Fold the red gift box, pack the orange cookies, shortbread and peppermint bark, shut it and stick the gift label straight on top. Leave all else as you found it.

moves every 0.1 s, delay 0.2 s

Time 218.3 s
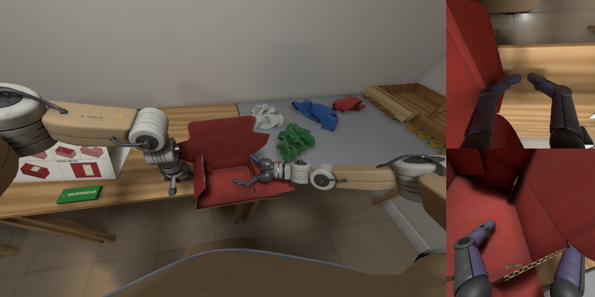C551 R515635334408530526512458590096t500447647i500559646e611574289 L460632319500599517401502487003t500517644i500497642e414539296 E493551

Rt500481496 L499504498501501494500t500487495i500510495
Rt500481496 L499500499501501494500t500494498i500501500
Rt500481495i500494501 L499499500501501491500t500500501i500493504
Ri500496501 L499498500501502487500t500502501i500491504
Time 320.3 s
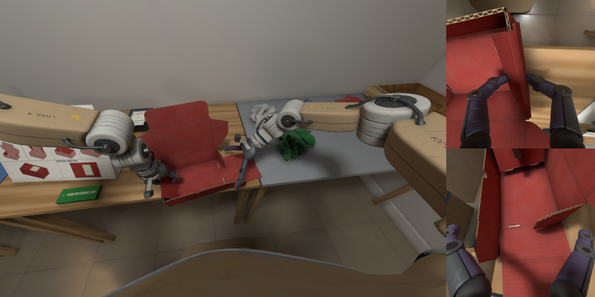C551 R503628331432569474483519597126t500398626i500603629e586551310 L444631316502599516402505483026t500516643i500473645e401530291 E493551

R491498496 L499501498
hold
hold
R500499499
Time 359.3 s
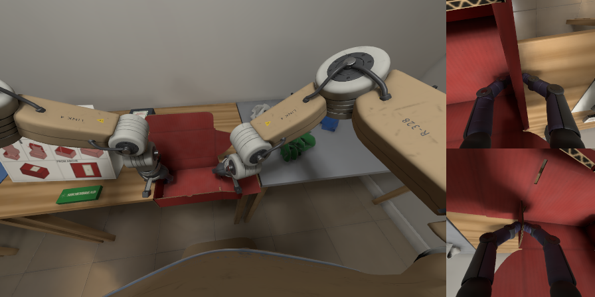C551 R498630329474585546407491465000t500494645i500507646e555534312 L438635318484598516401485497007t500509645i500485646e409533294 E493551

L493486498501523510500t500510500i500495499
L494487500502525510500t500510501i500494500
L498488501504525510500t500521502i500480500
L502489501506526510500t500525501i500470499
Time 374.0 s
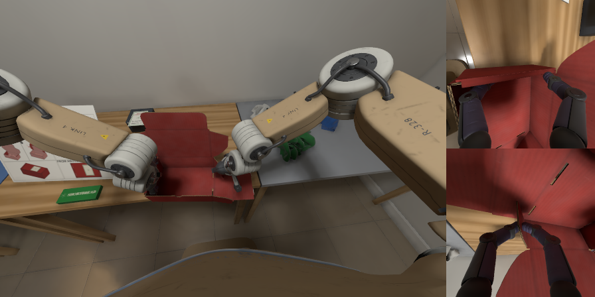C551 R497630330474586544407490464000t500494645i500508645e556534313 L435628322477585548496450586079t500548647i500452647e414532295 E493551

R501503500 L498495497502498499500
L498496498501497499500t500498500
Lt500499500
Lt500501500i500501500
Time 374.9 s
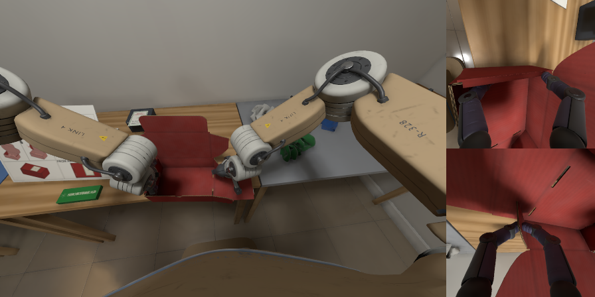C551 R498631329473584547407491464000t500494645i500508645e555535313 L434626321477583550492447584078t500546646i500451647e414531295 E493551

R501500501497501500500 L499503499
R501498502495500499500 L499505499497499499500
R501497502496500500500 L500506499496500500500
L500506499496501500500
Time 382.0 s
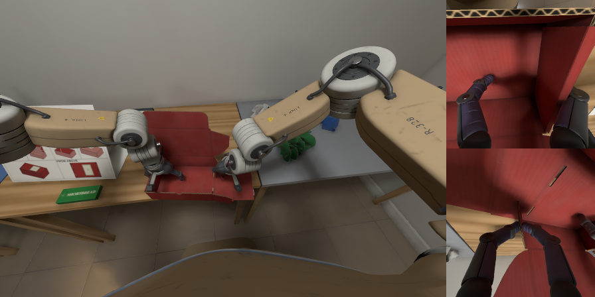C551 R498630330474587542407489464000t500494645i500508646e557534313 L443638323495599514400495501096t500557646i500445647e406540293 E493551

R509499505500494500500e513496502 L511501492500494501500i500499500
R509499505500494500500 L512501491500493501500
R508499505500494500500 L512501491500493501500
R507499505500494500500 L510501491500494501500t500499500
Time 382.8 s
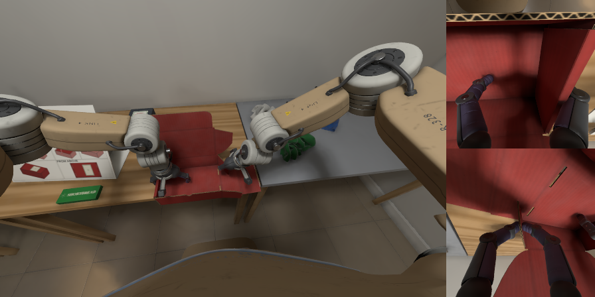C551 R503630334468587538414490451000t500494645i500508646e567533314 L449639319494599513401496486096t500557646i500444646e410543294 E493551

Li500500501
L501505497t500498501
hold
Rt500516492i500477488
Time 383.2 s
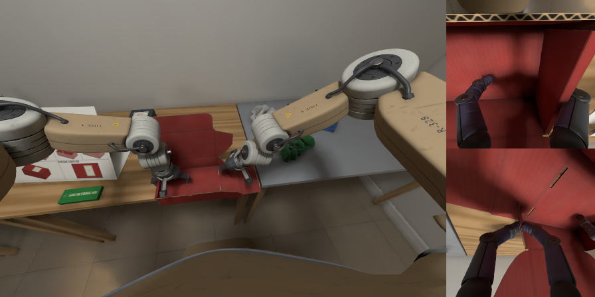C551 R503632334468587538414490450000t500494645i500508646e568535314 L449640319494599513401496485097t500557646i500444646e411544295 E493551

Rt500505498i500492497 Lt500497501
Rt500499500i500501500
Rt500497500i500503500 Li500501502
Rt500495500i500504500
Rt500483500i500515500
Ri500515500
Rt500489500i500510500
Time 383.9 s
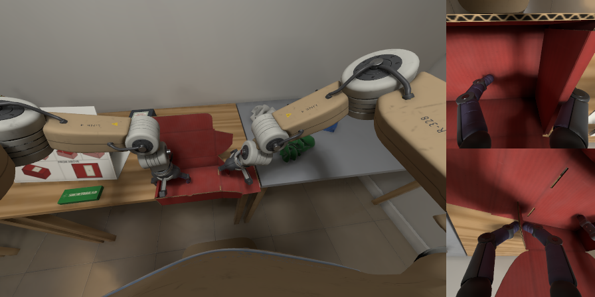C551 R503632334468587538414490450003t500491646i500511646e568535314 L449640319495599513401497485096t500557646i500444647e410544294 E493551

Rt500497500
hold
R500498498500497502500 Lt500497501
R498497491500481511500
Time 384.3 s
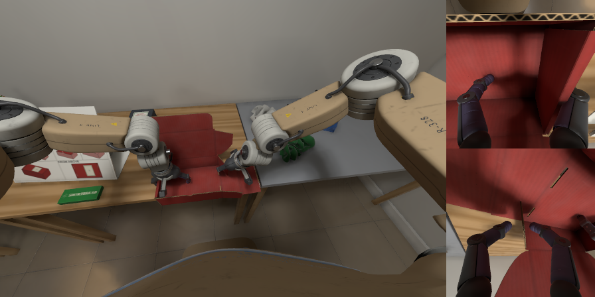C551 R503632334468587538414490450031t500476646i500523646e568535314 L449640319495599513401497485096t500557646i500444647e410544294 E493551

R494495484501469519500e562524493
R488493484498482515500e536520495 Li500501500
R478493487493504504500 Lt500498500
R467496491489518496500 Lt500495500i500506500
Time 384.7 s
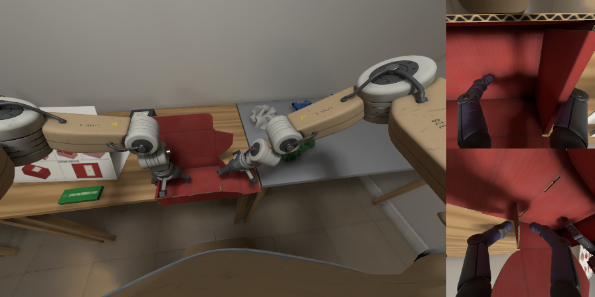C551 R501631331450582528429480433031t500476646i500523646e581539313 L449640319495599513401497485095t500556646i500444647e410544294 E493551

R463498498488522493500 Lt500494500i500508501
R463498506489523492500
R467498512491522492500 Lt500498500i500505501
R475498513495515495500 Lt500500501i500504501
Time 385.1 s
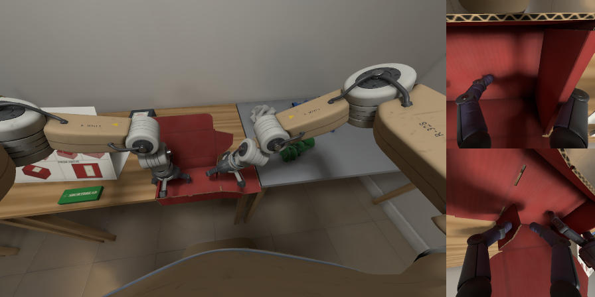C551 R490630328454585525419472448031t500476646i500523646e569540314 L450640319495599513401497485094t500554646i500444646e410544294 E493551

R484498512498507498500 Lt500501501i500503501
R493498507t500501500 Lt500501501i500502501
Li500502501
Li500501501
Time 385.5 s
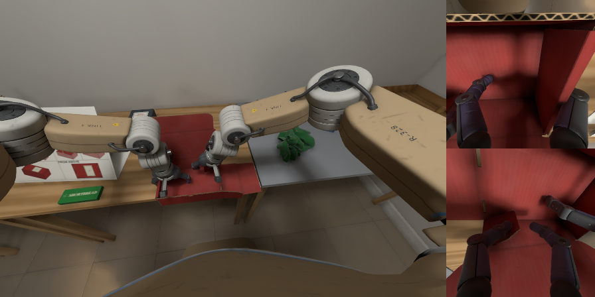C551 R480630333466590526408475469031t500476646i500523646e552540312 L450640319495599513401497485095t500555646i500443646e411544295 E493551

R502499499499501500500 Lt500499500
R508499495494507498500
R516498490490512497500e504497501
R526498488492510498500e516496504
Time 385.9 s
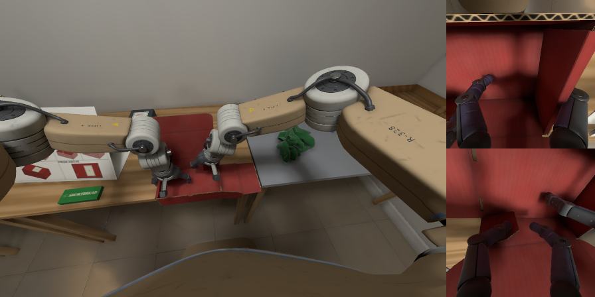C551 R479630333466590526408474469030t500477646i500523646e551540312 L450640319495599513401497485096t500556646i500443646e411544294 E493551

R531496490495506500500e525494505
R525481492491513503500 Li500501501
R514464492484524506500
R513462486478530507500
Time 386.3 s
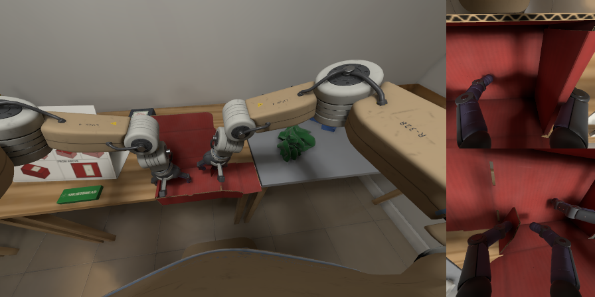C551 R488629329471594520405474484030t500477646i500523646e557538313 L450640319495599513401497485097t500556646i500443646e410544294 E493551

R518468480476532508500
R527477473476534508500
R532486467477533508500e549508497
R532495461480528507500e547511494
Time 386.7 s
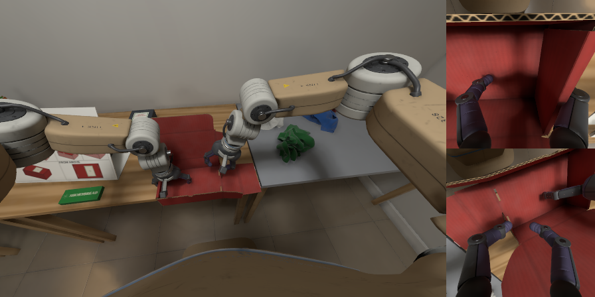C551 R494617324467594507410466529030t500477646i500523646e569535314 L450641319495599514401497485097t500556646i500443646e410545294 E493551

R527503459484521505500 Li500500501
R518518465490512503500
R508533476
R500539489
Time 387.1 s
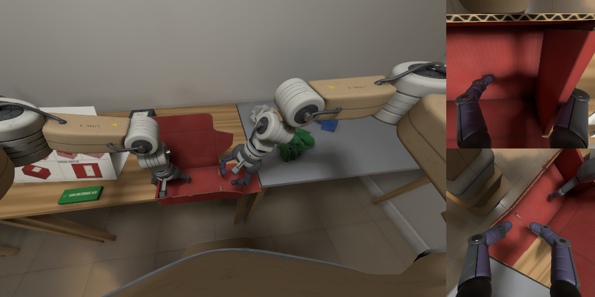C551 R506613309459591497433472569030t500477646i500523646e587538312 L449640319495599514401497485097t500556646i500443646e410544294 E493551

R497536497
R498523500
hold
hold
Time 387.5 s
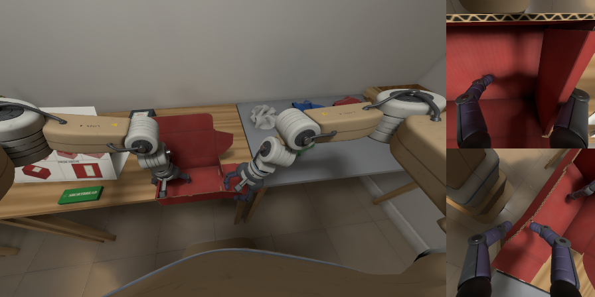C551 R507628304458591495436474572030t500477646i500523646e589550310 L449640319495599514401497485097t500556646i500443646e410544294 E493551

hold
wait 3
R499498500
hold
hold
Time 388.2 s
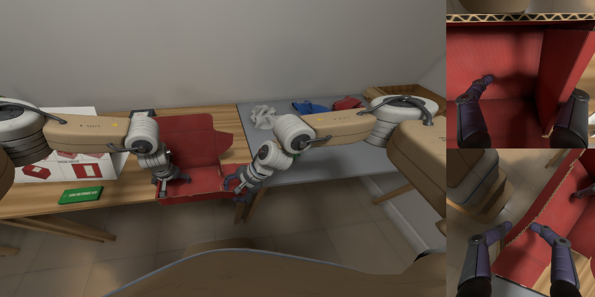C551 R507630304458591495436474572030t500477646i500523646e589552310 L449640319495599514401497485097t500556646i500443646e410544294 E493551

hold
R502498517
R502498533502497500500
R494497536506490498500e485488506
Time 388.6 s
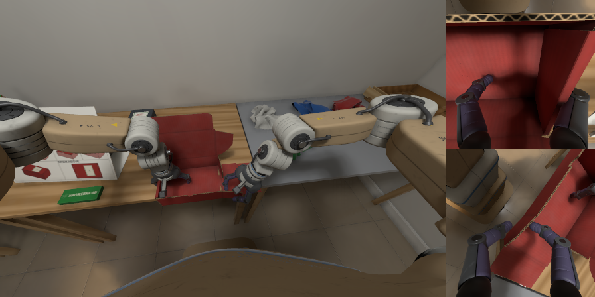C551 R507630304458591495436474572030t500477646i500523646e588551310 L449640319495599514401497485097t500556646i500443646e410544294 E493551

R483497527510482497500e470486509
R473496519513478496500
R468496511513477496500
R465497501512477496500
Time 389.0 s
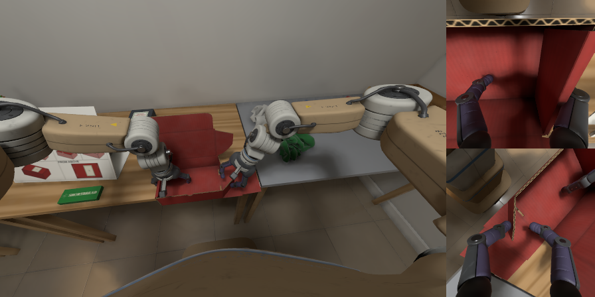C551 R503629318461592496424470557031t500475646i500523646e583547312 L449640319495599514401497485097t500556646i500443646e410544294 E493551

R464498493512478495500
R467500484511480495500
R472500479509482496500t500502499
R481499478506488497500
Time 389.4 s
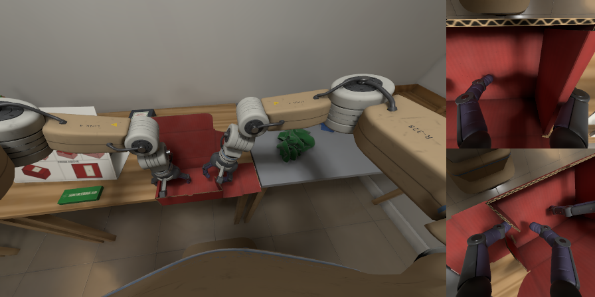C551 R489629318468595500408469524031t500475646i500523646e565544314 L450640319495599514401497485097t500556646i500443646e410544294 E493551

R489499482
R495499489
Rt500501500
Li500501501
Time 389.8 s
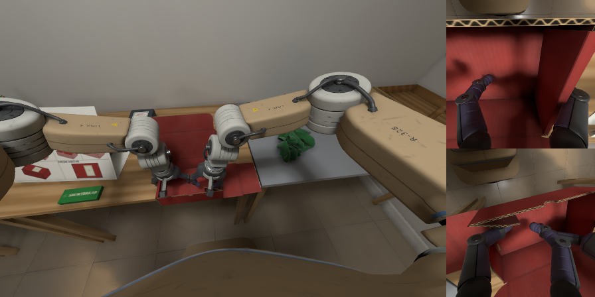C551 R482629311471596503405471509030t500477646i500523646e553542312 L450640319495599514401497485097t500556646i500443646e410544294 E493551

R502499500500498500500
R507499506504488499500e503492501
R514499512508480498500
R523498515507484499500
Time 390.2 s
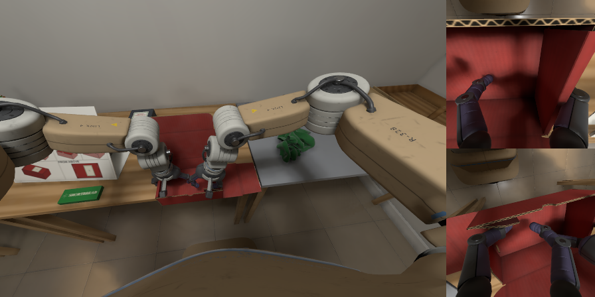C551 R482629311471596502404471506030t500477646i500523646e552543312 L450640319495599514401497485097t500556646i500443646e410544294 E493551

R528495514503495501500t500493500i500506500
R525480510498509508500t500487500i500511500
R518466503493521517500t500489500
R524472495490529524500e577512494
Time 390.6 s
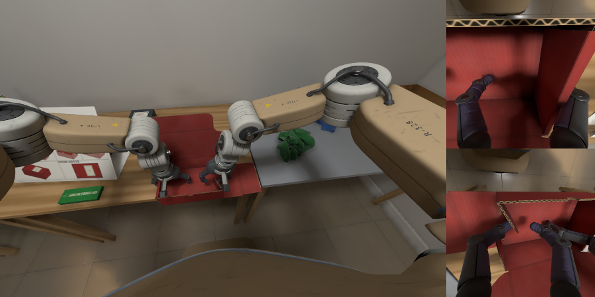C551 R491628317471595505405471489035t500474646i500526646e559539313 L450640319495599514401497485097t500556646i500443646e410544294 E493551

R535488488489533528500e592530481
R546508481489534529500e600548461
R552522477488535530500e601558437
R554528476488536530500e590554418
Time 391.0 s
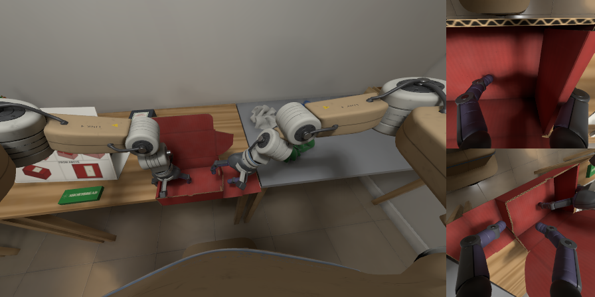C551 R501619314443582511424443530052t500465646i500534646e589543311 L450640319495599514401497485097t500556646i500443646e410544294 E493551

R552529476489536529500
R539526476491537527500
R524523477492539526500
R511522477492540524500
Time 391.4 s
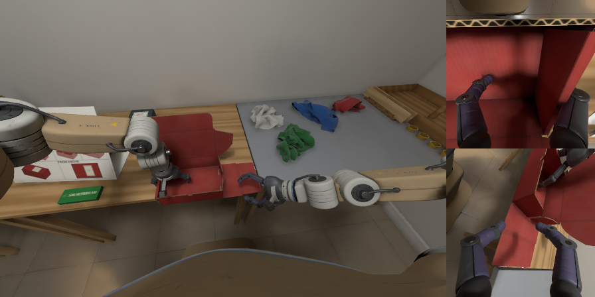C551 R521629306426558533475430567053t500465646i500534646e623563283 L449640319495599514401497485096t500556646i500443646e409544294 E493551

R503522476492540523500
R496526479492541525500
R491530484493540527500
R484537493495537529500e430553439
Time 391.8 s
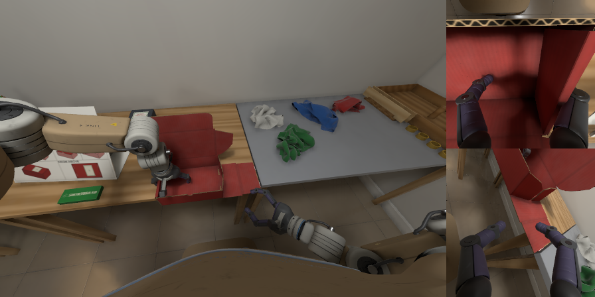C551 R525637298436541565536442573053t500465646i500534646e621584262 L449640319495599514401497485096t500556646i500443646e409544295 E493551

R479540502497533529500e424541438
R485528510498522519500e445523458
R492512516498510508500e473509486
R496498522
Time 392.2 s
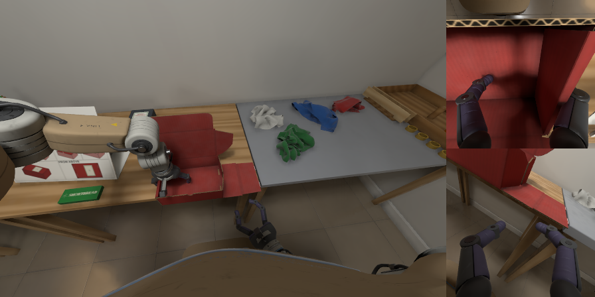C551 R520652298460525588584471546053t500465646i500534646e596605239 L449640320495599514401497485097t500556646i500443646e410544295 E493551

R496493523 Li500502501
R497494514
R499497505 Li500501501
hold
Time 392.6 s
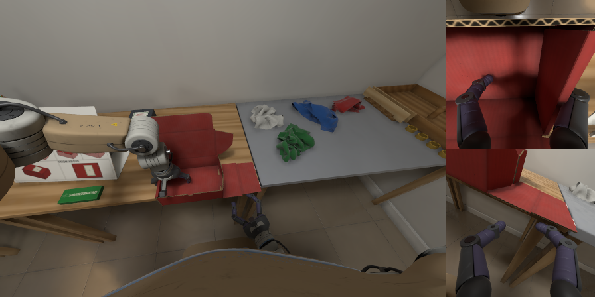C551 R518651307463524590586473543053t500465646i500534646e590608238 L449640320495599514401497485096t500556646i500443646e410544295 E493551

hold
R502491500501496493500t500498500i500502500
R503482501502491486500t500496500i500504500
R504478501501487482500
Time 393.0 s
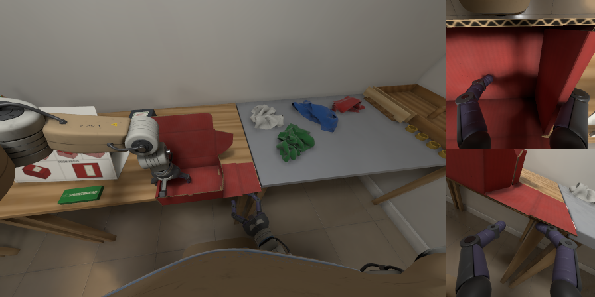C551 R518651307463525589586473543053t500465646i500534646e590608239 L449640320495599514401497485097t500556646i500443646e410544295 E493551

R502476501500483481500
R499472502499479483500i500503500
R495469503497476487500i500503501e538472540
R490467508496474490500e537463552
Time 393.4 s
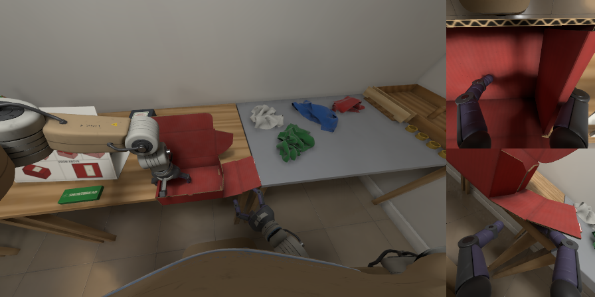C551 R519643308453535581566453558059t500462646i500537646e601603245 L449640320495599514401497485097t500556646i500443646e410544295 E493551

R486468512494473493500
R483471510493475495500
R482477503493479496500
R480482498494483496500
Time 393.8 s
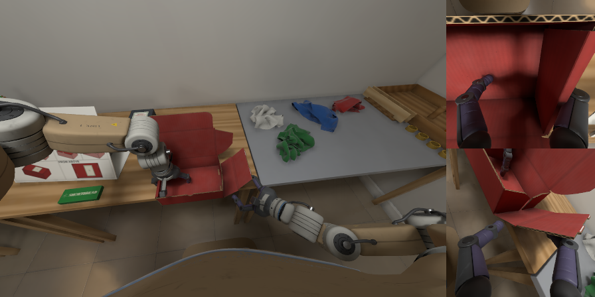C551 R514630311434547558535450579061t500461646i500539647e615590264 L449640319495599514401497485096t500556646i500443646e409544295 E493551

R477485496496487496500i500499500
R473491495505497499500i500499500
R472496494512506502500
R482501494510505499500
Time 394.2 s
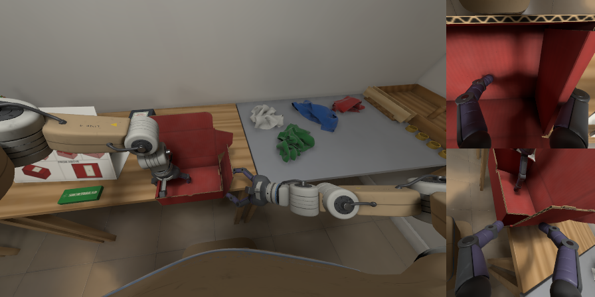C551 R505624310426553542516453587062t500461646i500540647e616579278 L449640319495599514401497485097t500556646i500443646e409544294 E493551

R491500499504499494500i500498499
R493499502500493489500
R490498500497491484500 Lt500499500
R489499499494492482500i500498500e470461562
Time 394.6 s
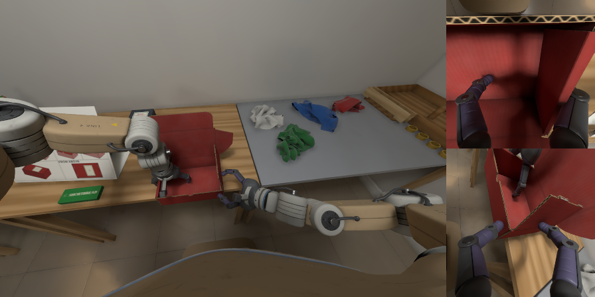C551 R499623309429551549516444581061t500461646i500539646e608590275 L449640320495599514401497485097t500556646i500443646e410544295 E493551

R491500500493494481500e456452568 Li500500501
R494501503492495481500i500496501
R496503505490496481500
R497503505489497482500i500496501
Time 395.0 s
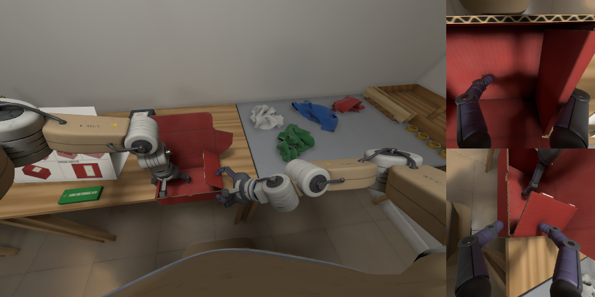C551 R495623309438569538495448585062t500461646i500540646e598577296 L449640319495599514401497485097t500557646i500443646e409544294 E493551

hold
R500502500496500494500
hold
hold
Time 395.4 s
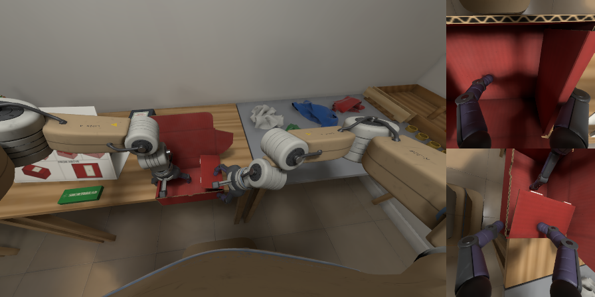C551 R495624310450582529483458589060t500461646i500538647e581564309 L450640319495599514401497485097t500557646i500443646e410544294 E493551

R500501499
R501502499500497499500t500497500i500502500
R504504499506489496500
R507506498511481493500i500503500
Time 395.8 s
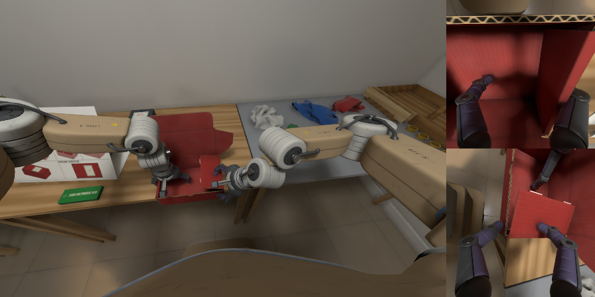C551 R495624310452583529482459589059t500461646i500537647e579563309 L450640319495599514401497485097t500557646i500443646e410544294 E493551

R508507498513477492500i500503500
R508506499514474491500
R508503504514467487500
R505499511513461483500t500501500e497477508
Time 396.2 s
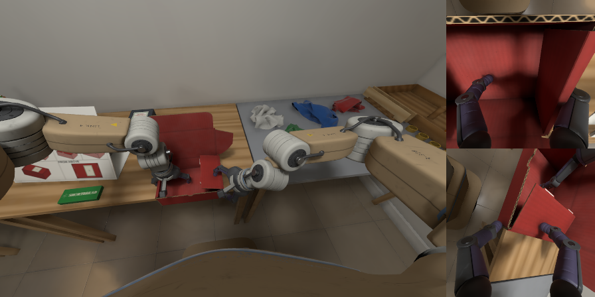C551 R498626310451582529456448573068t500459646i500543646e582563308 L449640319495599514401497485097t500557646i500443646e410544294 E493551

R497496521510461480500t500509499i500486499
R489495527509462480500t500517498i500475497
R482496529510460481500t500526494i500463490
R482501524509463483500t500523494i500468490
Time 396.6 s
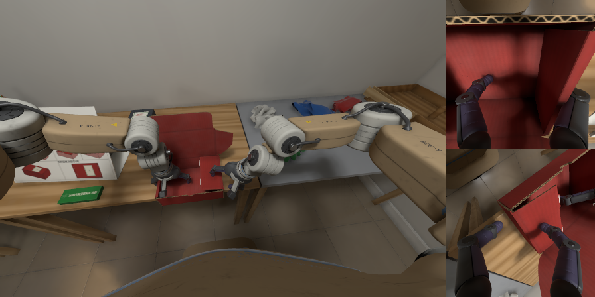C551 R498626316458589520416454530058t500463645i500538646e581556311 L449640319495599514401497485097t500557646i500443646e409544294 E493551

R486506514506475485500t500492502i500509503
R488510505503489488500t500490504i500518507
R491515500501498489500t500490504i500524509 L500505497499501503500
R497516498500502487500t500501501i500502503
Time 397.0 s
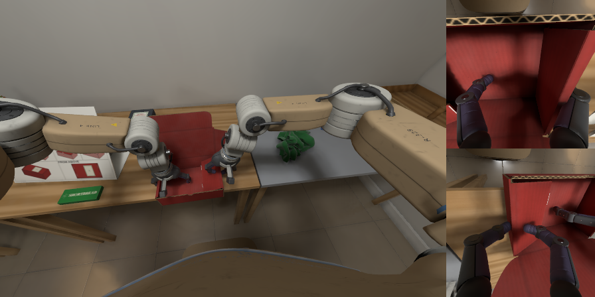C551 R493627325472595514404474486028t500473644i500517642e565547314 L449640319495599514401497485097t500557646i500443646e409544294 E493551

R501514497501503486500t500508499i500486498e462497492
R503511498502503486500t500509498e462495490
R504508498502502487500e465495489
R504505499502502490500t500507498i500490497e472495490
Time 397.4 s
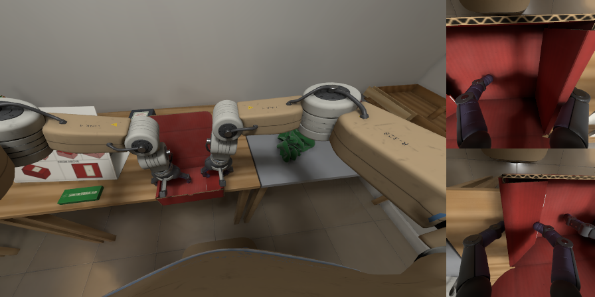C551 R493633324490598514401492488041t500470646i500528647e551546311 L450640319495599514401497485097t500557646i500443646e410544294 E493551

R505504499502501493500t500507499i500490498
R506504499t500507499i500490498
R507504499500500502500t500506499i500489497
R507502500499499507500t500507498i500488496
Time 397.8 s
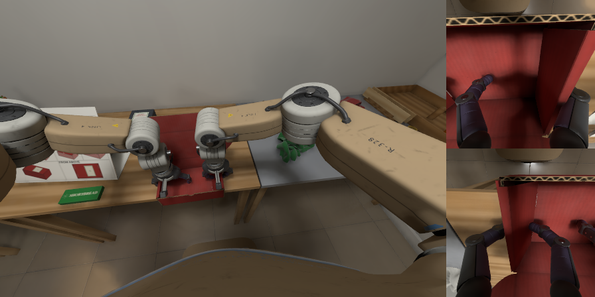C551 R494636325503599516401505490028t500477645i500521646e540545308 L450641319495599514401497485097t500556646i500442646e411544294 E493551

R507501500499499510500t500507498i500486496
R507501500499498510500i500485495
R507500500498498509500t500506499i500483494
R507500500498498510500i500481493
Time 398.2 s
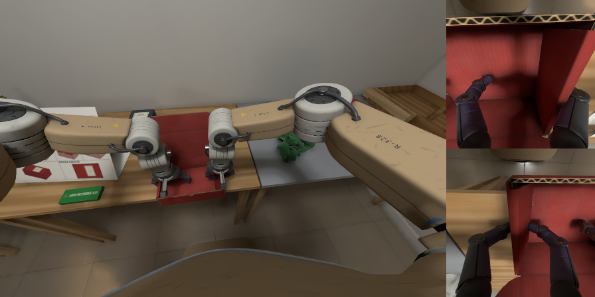C551 R496637325493599516401495489020t500482644i500519646e547547310 L450641319495599514401497485097t500556646i500442646e411544294 E493551

R506500500498498513500t500506498i500479492 Li500502501
R506499500499498515500t500506498i500477491 Lt500498501i500504501
R506499500499498516500t500507498i500475490 Lt500497501i500505502
R505499500499498514500t500508498i500473488 Li500506502
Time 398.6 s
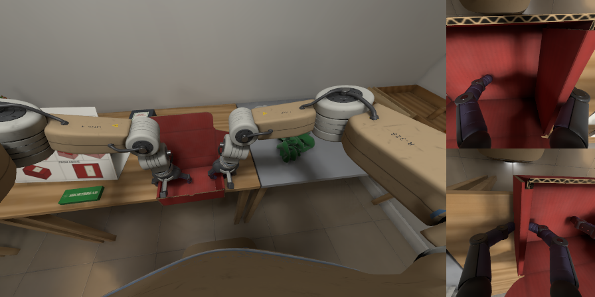C551 R497637325478597513403479486019t500484643i500519646e560549313 L450641319495599514401497485098t500556646i500441646e411544294 E493551

Ri500472487
Rt500509497i500470485 Lt500497500i500508501
R502498499500500501500i500469484 Lt500496500i500510501
Rt500510497i500468484
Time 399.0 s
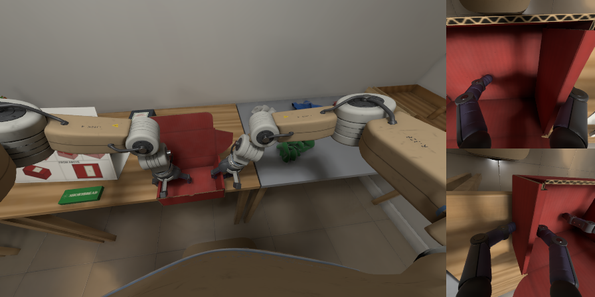C551 R497637325464593511407466484017t500485643i500519647e573552312 L450641319495599514401497485096t500554646i500442646e410544294 E493551

Rt500510496i500467482 Lt500499500i500508502
Lt500501500i500506502
Rt500512496i500465481
Lt500501500i500505501
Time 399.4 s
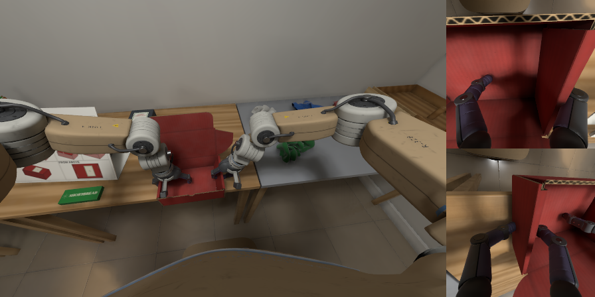C551 R497637325464592511407465484016t500485643i500518647e573553312 L450641319495599514401497485094t500553646i500442646e410544294 E493551

Rt500515494i500466480 Lt500501500i500504501
Rt500517493i500466480
Rt500518492i500468480 Lt500501500i500503501
Rt500519492i500471482
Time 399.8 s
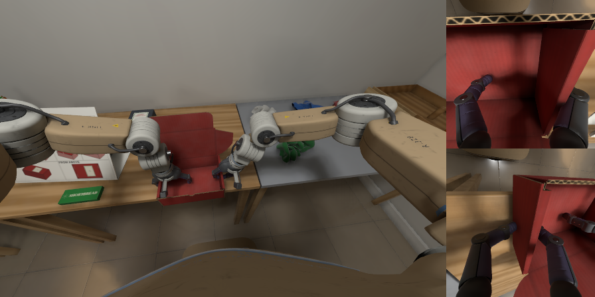C551 R497637325464592511407465484004t500487643i500507643e573553312 L450641319495599514401497485096t500555646i500442645e410544294 E493551

hold
Ri500470481 Li500502502
Ri500469480
hold
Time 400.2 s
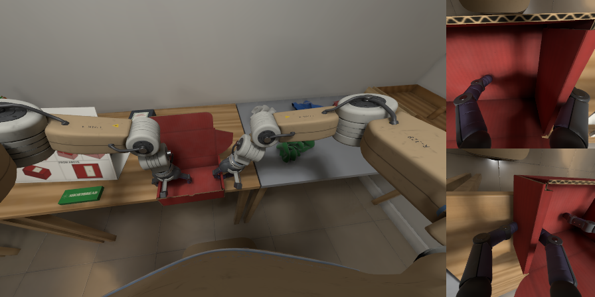C551 R498637325463592511408465484004t500488643i500509644e574553312 L450641319495599514401497485097t500556646i500441645e410544294 E493551

hold
R499499499501500497500 L500500498i500502501
R498499499502500491500 L499493500i500504501
R497499499502500486500 L495490508502501500500t500498500i500505501
R497500499502500483500 L489492519506501496500t500495501i500509501
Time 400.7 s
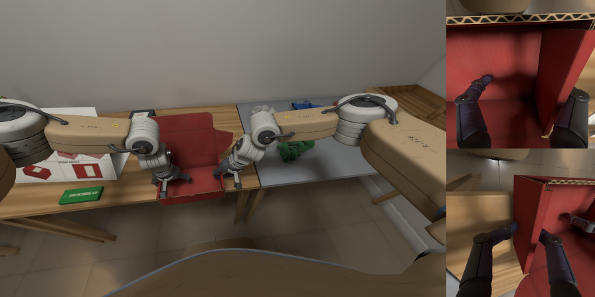C551 R497637325465593512407467484004t500488644i500508644e572552312 L450641319495599514401497485097t500556646i500441646e410544294 E493551

R497500499502500483500e453488496 L484497525508501493500t500501500i500499500
R498500498503500483500 L483498527509501492500i500498500
R499500499502500487500t500519490i500471482 L486498524507501494500
L493498519504500497500
